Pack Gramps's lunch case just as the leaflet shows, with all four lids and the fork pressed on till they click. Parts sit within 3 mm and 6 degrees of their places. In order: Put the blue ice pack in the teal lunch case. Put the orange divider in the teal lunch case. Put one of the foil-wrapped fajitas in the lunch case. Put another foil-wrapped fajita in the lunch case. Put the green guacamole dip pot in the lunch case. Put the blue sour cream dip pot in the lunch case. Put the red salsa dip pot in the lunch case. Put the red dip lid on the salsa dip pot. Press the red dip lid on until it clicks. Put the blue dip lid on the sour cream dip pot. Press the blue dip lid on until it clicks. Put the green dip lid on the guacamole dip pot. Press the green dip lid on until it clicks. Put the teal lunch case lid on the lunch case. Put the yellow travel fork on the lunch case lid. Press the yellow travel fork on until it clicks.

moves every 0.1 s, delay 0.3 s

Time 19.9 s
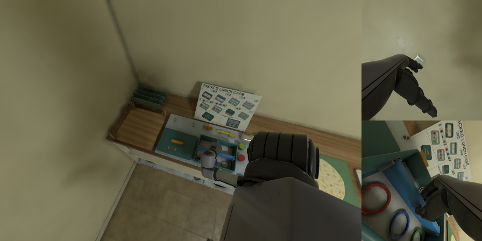C559 R555718317544589492520498598012t515532624i522560626m505559625r488543556l472540551e588640253 L418661206440580497577556468097t515512623i526395624m505394625r484394622l460398603e525642142

Ri500501500m500501500
Rt500496500i500505500m500505500
Rt500493500i501507500m500507500r500498505l500499504
Rt500495501r500499505l500499505
Rt500499501i500503500r500499505l500499505
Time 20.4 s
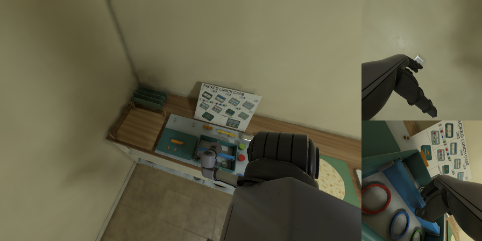C559 R555718317544589492520498598017t515529623i522562626m505561625r488543556l472540551e588640253 L418661206440580497576556468097t515512623i526395624m505394625r484394622l460398603e525642142

Rr500499505l500499504
Rm500501500r500499505l500499504
R500498500
R500489500
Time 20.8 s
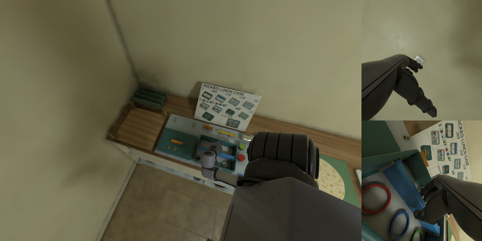C559 R555718317544589492520498598029t515524624i522569626m505567625r488541561l473539555e588640253 L418661206440580497576556468097t515512623i526395624m505394625r484394622l460398603e525642142

R500478500
R500469500
R500465500
R500467500
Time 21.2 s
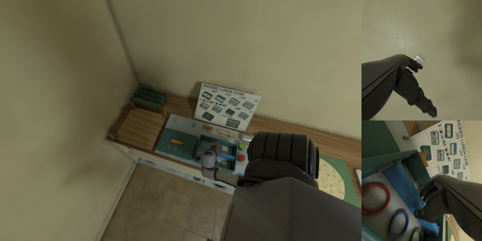C559 R555716317544589492520498598028t515525625i522569626m505568625r489540566l473538559e589640253 L418661206440580497576556468097t515512623i526395624m505394625r484394622l460398603e525642142

R501476500
R500487500
hold
hold
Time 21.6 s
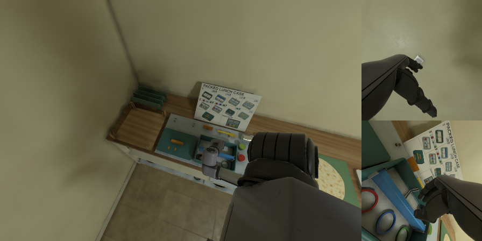C559 R555703317544589492520498598028t515525625i522569626m505568625r489540566l473538559e593637252 L418661206440580497577556468097t515512623i526395624m505394625r484394622l460398603e525642142

hold
B500500499
B501501493
B502504481
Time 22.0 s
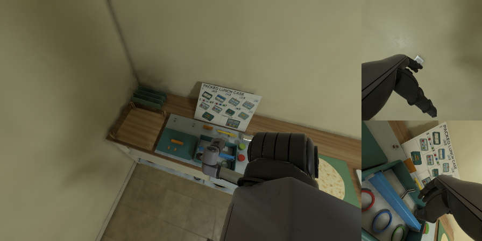C559 R555699317544589492520498598028t515525625i522569626m505568625r489540566l473538559e594636252 L418661206440580497576556468097t515512623i526395624m505394625r484394622l460398603e525642142

R500500500 B505507466
B507509453
B509511441
B511513432
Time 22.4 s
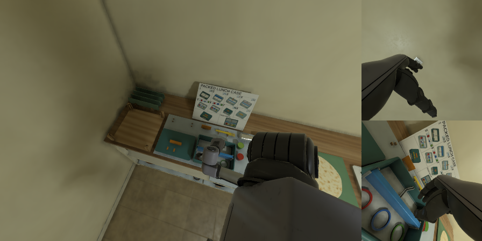C559 R556699317544589492521498598028t515525625i522569626m505568625r489540566l473538559e594636252 L418661207440580498576556467097t515512623i526395624m505394625r484394622l460398603e525642142

B512514428
B512515424
B512515424
B512514427
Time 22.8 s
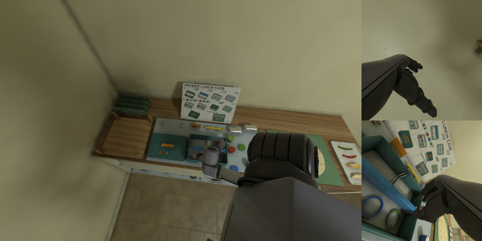C559 R562703320544589491523498597028t515525625i522569626m505568625r489540566l473538559e600640255 L423665211440580499576556466097t515512623i526395624m505394625r484394622l460398603e531646146

B511512434
B509511442
B507509453
B505507465
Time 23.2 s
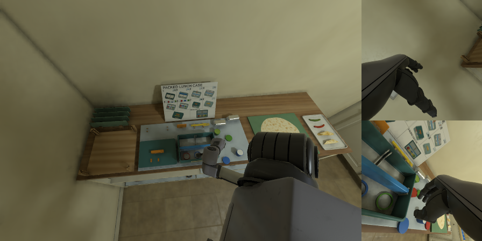C559 R564703315544589491522499598028t515525625i522569626m505568625r489540566l473538559e602640250 L425664206440580498576556466097t515512623i526395624m505394625r484394622l460398603e534646141

B503504480
hold
hold
hold
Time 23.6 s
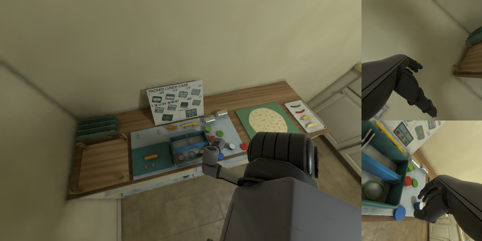C559 R561703317544589492521498598028t515525625i522569626m505568625r489540566l473538559e600640252 L423664207440580498576556467097t515512623i526395624m505394625r484394622l460398603e531646142

hold
R489500506500498500500t500502500i500498500
R478501514500496500500t500503499
R466501522501493500500t500508498i500495499m500497499r500500499l500500499
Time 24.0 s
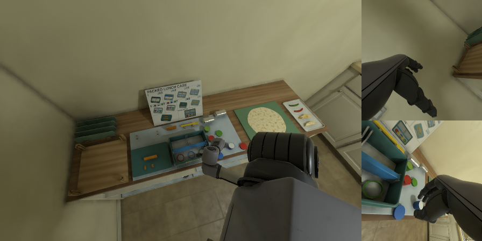C559 R559701318544589492521498598028t515525625i522569626m505568625r489540566l473538559e597638251 L421663207440580498576556467097t515512623i526395624m505394625r484394622l460398603e527644143

R460501526501492499500t500501500i500499500m500498501r500500501l500500501
R456501527501491499500m500499501
R456501527500491500500r500500501l500500501
R458501526500492500500
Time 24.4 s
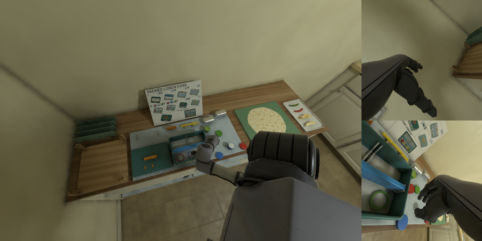C559 R549702324545589496514498599021t515530623i522565625m505567624r489540565l473538559e591643255 L421663207440580498576556467097t515512623i526395624m505394625r484394622l460398603e527644143

R456501528501491500500t500499500
R457501527501491500500
R457501527501491500500
R457500527501491500500
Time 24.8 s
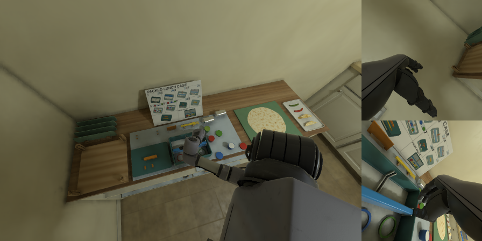C559 R530702336546589501502497600023t515528624i522566626m505567626r489540566l473538560e576650263 L421663207440580498576556467097t515512623i526395624m505394625r484394622l460398603e528644143

R457500526501492501500
R458501527501492501500
R457501527501491500500
R457501527501491500500
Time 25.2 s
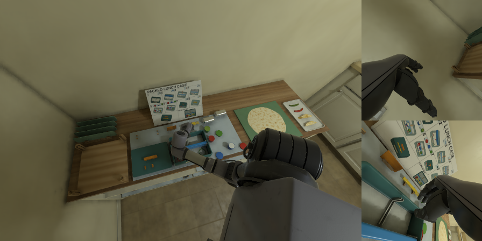C559 R512703348546588508489497599024t515527624i522566626m505567626r489540566l473538560e561653272 L421663207440580498576556467097t515512623i526395624m505394625r484394622l460398603e528644143

R456502527501491501500
R459507526501491501500
R464513523501492501500
R476519514501494501500
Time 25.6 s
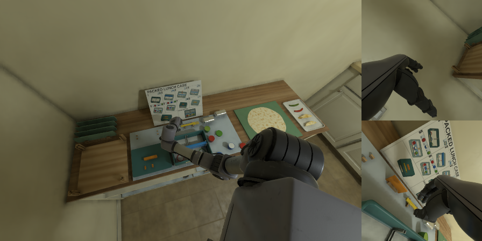C559 R494703360545588515477496597024t515527624i522566626m505567626r489540566l473538560e545653280 L421663207440580498576556467097t515512623i526395624m505394625r484394622l460398603e528644143

R490521505
R499515500500498500500
hold
R500500500
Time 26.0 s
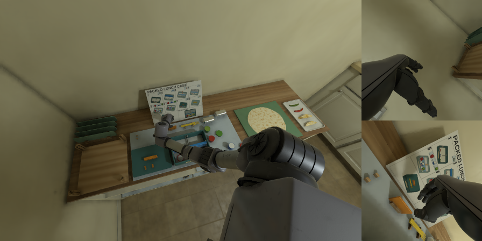C559 R481709369543588520467494594024t515527624i522566626m505567626r489540566l473538560e532650288 L421663207440580498576556467097t515512623i526395624m505394625r484394622l460398603e528644143

hold
hold
hold
R500506500
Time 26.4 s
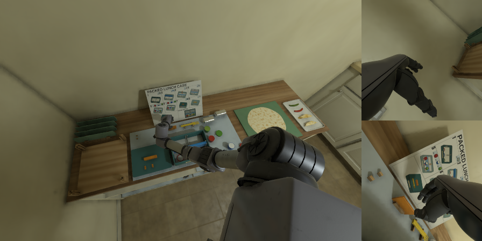C559 R481711369543588521466494594024t515527624i522566626m505567626r489540566l473538560e531649288 L421663207440580498576556467097t515512623i526395624m505394625r484394622l460398603e527644143

R500513500500500501500
R501519500
R501521500
R500519500
R499515500t500502500i500497500m500497500
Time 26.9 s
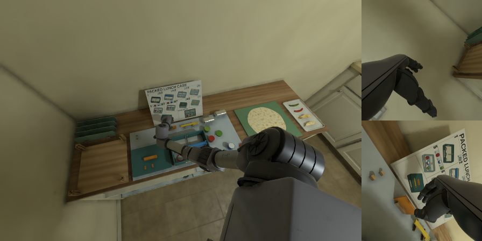C559 R481714369543588521466494594024t515527624i522566626m505567626r489540566l473538560e531649288 L421663207440580498576556467097t515512623i526395624m505394625r484394622l460398603e527644143

R500508500t500505500i499494500m500494500
R500503500i499494500
R500501500t500504500i499493500m500494500
Rt500504500i499493500m500494500
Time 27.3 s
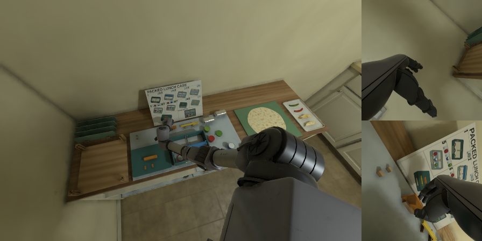C559 R481722369542588521466494594023t515528624i522566626m505566626r489540566l473538560e528648290 L421663207440580498576556467097t515512623i526395624m505394625r484394622l460398603e527644143

Rt500504500i499493499m500494499
Rt500504500i499493499m500494499
Rt500504500m500494500
Rt500503499i500498499m500499499
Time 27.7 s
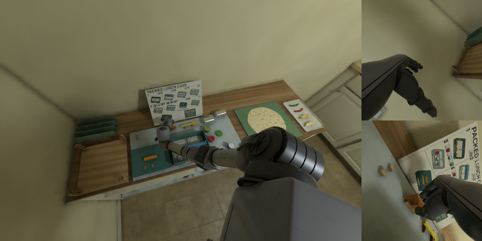C559 R481723369542588521466494594010t515533624i521557626m505558626r489540566l473538560e528648290 L421663207440580498576556467097t515512623i526395624m505394625r484394622l460398603e527644143

Rt501511496i500495497m500497497r500500498l500500498
Rt502519493i499491496m500494496r500500497
Rt502520492i499489495m500492496r500500497l500500497
Ri499488495r500500497
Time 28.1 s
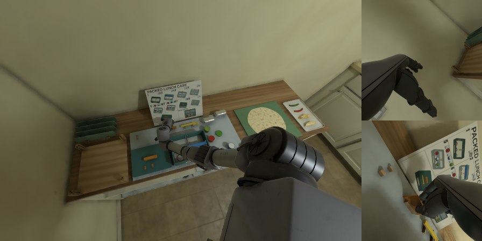C559 R481723369542588521466494594002t515535625i521553626m505552625r489540566l473538560e528648290 L421663207440580498576556467097t515512623i526395624m505394625r484394622l460398603e527644143

Rm500492496r500500497l500500498
Rr500500497l500500498
R500498500r500500497l500500498
R500488500
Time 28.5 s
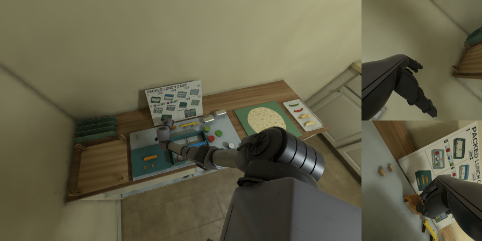C559 R481723369542588521466494594000t515538624i521553625m505552624r489540563l473538557e528648290 L421663207440580498576556467097t515512623i526395624m505394625r484394622l460398603e527644143

R500478500500499500500i499488495r500501497l500501498
R500475500500494500500
R501478499500488499500
R503477498500483499500r500501498l500501498
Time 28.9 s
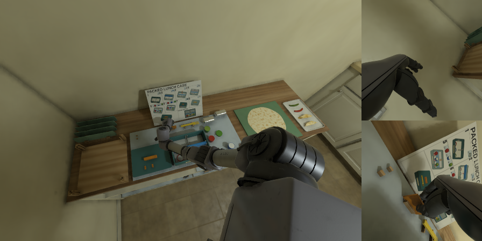C559 R481721369542588521466494594000t515538624i521553625m505552624r489540559l473538555e529648289 L421663207440580498576556467097t515512623i526395624m505394625r484394622l460398603e527644143

R504476497500481500500
R505475496500480500500
R506476494500481500500
R508477492500481500500
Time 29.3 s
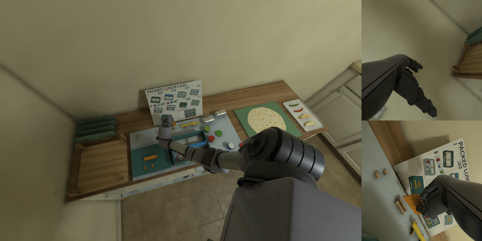C559 R481711368539588527452494588000t515538624i521553625m505552624r488542557l473539553e537651286 L421663207440580498576556467097t515512623i526395624m505394625r484394622l460398603e527644142

R512479490500481500500
R515485487500481500500
R517491485500481500500
R520496483499481500500
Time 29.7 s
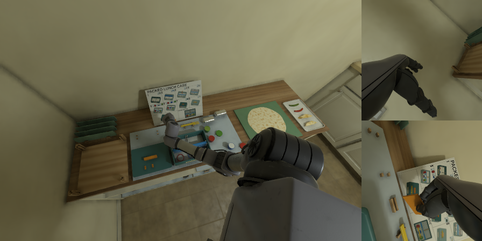C559 R483700366529588537429494570000t515538624i521553625m505552624r488542556l472540552e552652284 L421663207440580498576556467097t515512623i526395624m505394625r484394622l460398603e527644142

R520499483499482500500
R521500482500481500500
R521501482500481500500
R521501483499481500500
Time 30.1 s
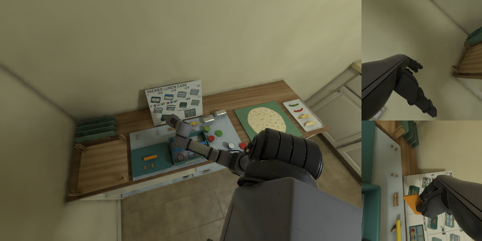C559 R490695360518588544412494547000t515538624i521553625m505552624r488542556l472540552e569651282 L421663207440580498576556467097t515512623i526395624m505394625r484394622l460398603e527644142

R520501483499481500500
R521500483500481500500
R521501483500480500500
R521502484499481500500
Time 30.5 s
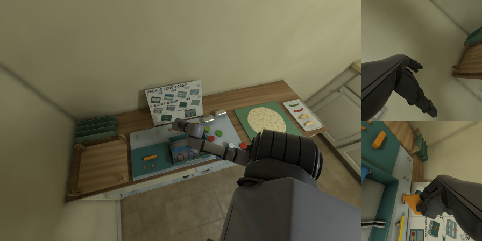C559 R498695352505588547402495521000t515538624i521553625m505552624r488542556l472540552e587644283 L421663207440580498576556467097t515512623i526395624m505394625r484394622l460398603e527644142

R520504484499481500500
R519508485499481500500
R516512488499482500500
R510517494500487500500
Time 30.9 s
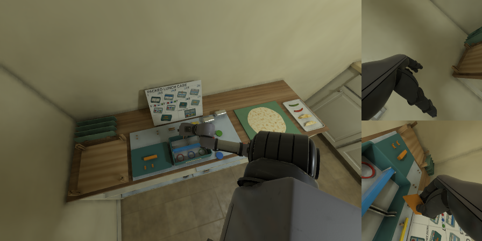C559 R506696345492588547400495493000t515538624i521553625m505552624r488542556l472540552e603633289 L421663207440580498576556467097t515512623i526395624m505394625r484394622l460398603e527644142

R504519498500492500500
R501513499
hold
hold
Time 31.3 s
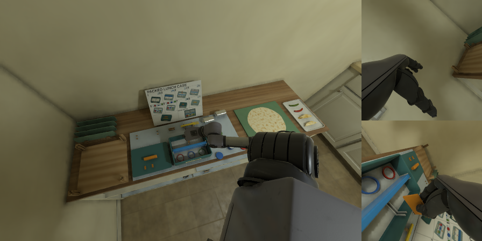C559 R512700340481588544405495469000t515538624i521553625m505552624r488542556l472540552e610625295 L421663208440580498576556467097t515512623i526395624m505394625r484394622l460398603e527644142

hold
hold
R501502500499500499500t503518493i499487495m500493497r500501500l500501499
R501505500499500498500
R500506501500501498500
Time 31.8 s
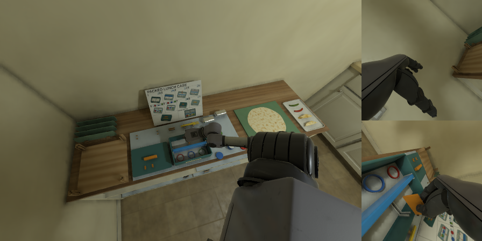C559 R512704339479588543406495466000t515538624i521553625m505553624r488542556l472540552e609626295 L421663207440580498576556467097t515512623i526395624m505394625r484394622l460398603e527644143

R500506500500501498500
R500505500500501498500
R500505501
R500505500499500499500
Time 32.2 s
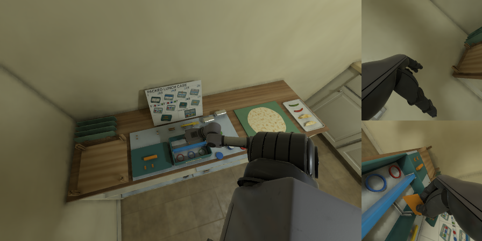C559 R512705339481589542406496467000t515538624i521553625m505552625r488543555l472540551e608627294 L421663207440580498576556467097t515512623i526395624m505394625r484394622l460398603e527644143

R500506500
R500506500
R500506500
R500505500
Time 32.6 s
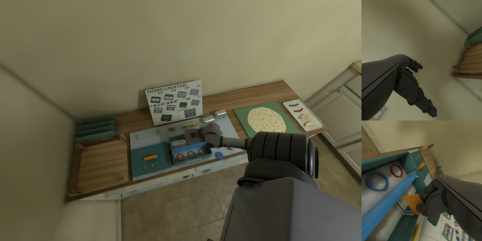C559 R512707339483589542406498467000t515538624i521553625m505552625r488543556l472540551e606629293 L421663207440580498576556467097t515512623i526395624m505394625r484394622l460398603e527644143

R500505500
R500506500
R500506500
R500505500
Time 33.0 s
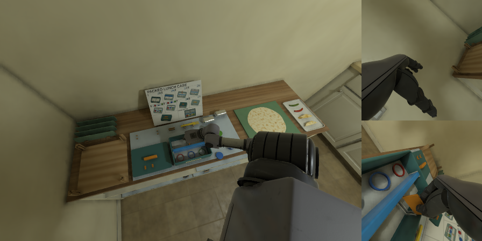C559 R512710339484589542406498467000t515538624i521553625m505552625r488543556l472540551e605631292 L421663207440580498576556467097t515512623i526395624m505394625r484394622l460398603e527644143

R500505500
R500505500
R500506500
R500506500
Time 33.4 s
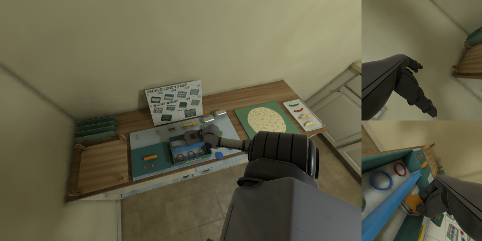C559 R512712339484589542406498467000t515538624i521553625m505552625r488543556l472540551e604632291 L421663207440580498576556467097t515512623i526395624m505394625r484394622l460398603e527644143

R500505500
R501505500
R501506500
R500506500
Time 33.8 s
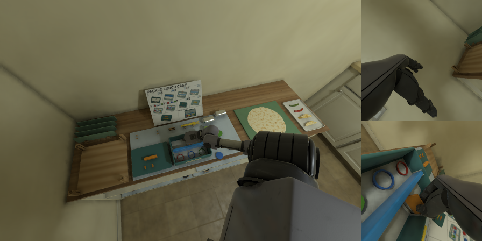C559 R512715339483589542406498467000t515538624i521553625m505552625r488543556l472540551e602633290 L421663207440580498576556467097t515512623i526395624m505394625r484394622l460398603e527644143

R500505500
R500505500
R500506500
R500506500
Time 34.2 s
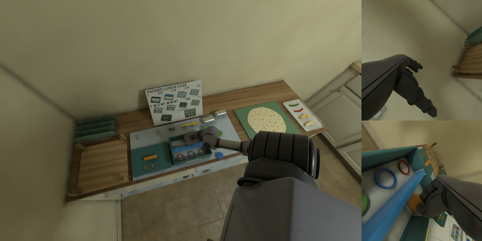C559 R512717339483589542406498467000t515538624i521553625m505553625r488543556l472540551e601634290 L421663207440580498576556467097t515512623i526395624m505394625r484394622l460398603e527644143

R500505500
R500503500
hold
R501501500
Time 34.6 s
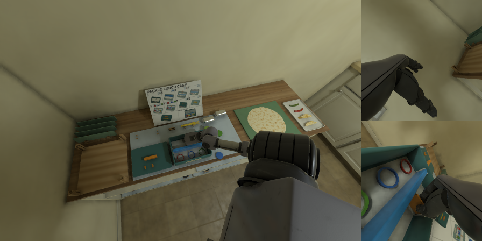C559 R512719339483589542406498467000t515538624i521553625m505552625r488543556l472540551e600636289 L421663207440580498576556467097t515512623i526395624m505394625r484394622l460398603e527644143

hold
Rt502514495i499490496m500495498
Rt501505499i500496499m500498500
R501500500t500499500i500501500m500501500
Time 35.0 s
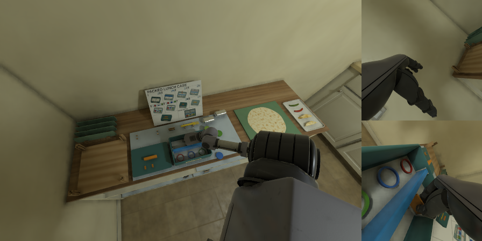C559 R512720339483589542406498467000t515538624i521553625m505552625r488543556l472540551e600636289 L421663207440580498576556467097t515512623i526395624m505394625r484394622l460398603e527644143

hold
Rt500500499m500501499
Rt500499500i500501500m500501500
Rt500497500i500503500m500503500
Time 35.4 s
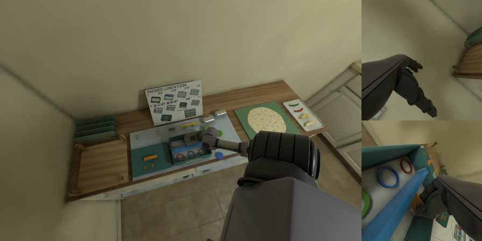C559 R512720339483589542406498467002t515536624i521554626m505554625r488543556l472540551e600636289 L421663207440580498576556467097t515512623i526395624m505394625r484394622l460398603e527644143

Rt500494500i501508499m500507500r500499503l500499502
Rt500496500r500497506l501498505
Ri500504500r500497507l501497506
Rr500498506l500498505
R500499500t500501500r500500504l500499504
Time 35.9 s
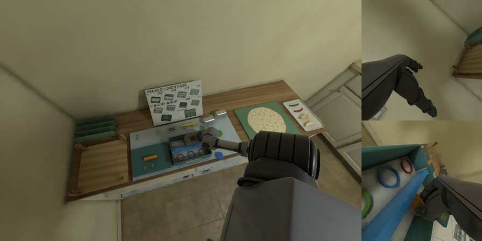C559 R513720339484589542406498467012t515532624i522560625m505559625r488542557l472540552e600636289 L421663207440580498576556467097t515512623i526395624m505394625r484394622l460398603e527644143

R500493500r500500503
R501486500
R501483500
R500485500
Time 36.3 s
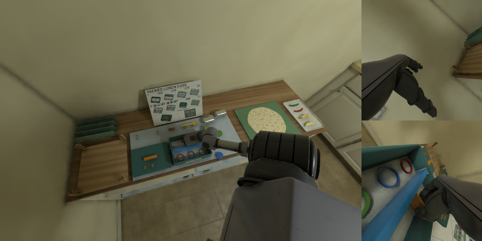C559 R513720339484589542406498467015t515532624i522562625m505561625r489540565l473537558e600636289 L421663207440580498576556467097t515512623i526395624m505394625r484394622l460398603e527644143

R500491500
R500496500
hold
hold
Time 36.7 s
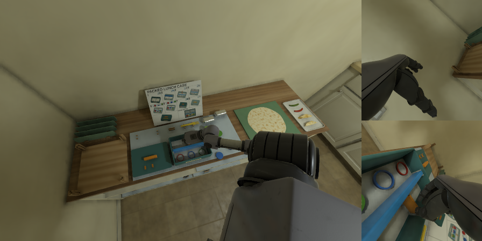C559 R513713339484589542406498467014t515532624i522562625m505561625r489540566l473537559e603633291 L421663207440580498576556467097t515512623i526395624m505394625r484394622l460398603e527644143

hold
Rt500495502i501506502m500497498
Rt500482503i502520503m500486486
Rt500467501i503534501m500480467
Rt500463497i503534497m500489460
Rt500473496i502523496m500498468
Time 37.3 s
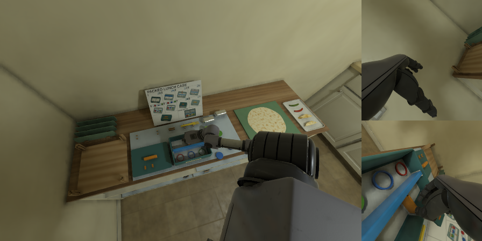C559 R513713339484589542406498467016t515531624i522563626m505561624r489540566l473537559e604632291 L421663207440580498576556467097t515512623i526395624m505394625r484394622l460398603e527644143

Rm500501483
Rm500500493
hold
Rm500500499
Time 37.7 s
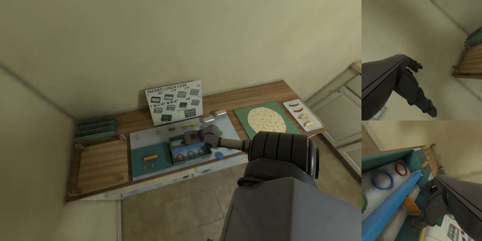C559 R513713339484589542406498467065t515493624i526602626m505544582r489540566l473537559e604632291 L421663207440580498576556467097t515512623i526395624m505394625r484394622l460398603e527644143

R500499501500501500500t500507502i500498501
R503493503500505500500t500510501i499495501
R507487507500509500500t500513501i499492501
R514487513501513501500t500512500i499491500
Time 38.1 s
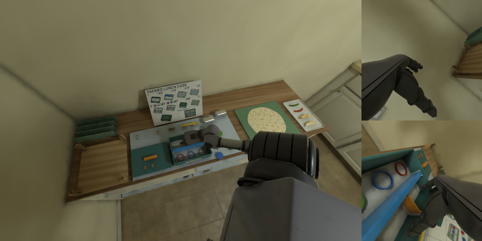C559 R513713339484589542406498467071t515488623i526605625m505544575r489540566l473537559e604632291 L421663207440580498576556467097t515512623i526395624m505394625r484394622l460398603e527644143

R519489520501517502500t500505500i499490500
R523494522501519502500t500505500i499490500
R523497524501519502500t500506500i500497500
R522499523501517501500t500514500i499492501m500500498r500500498l500501499
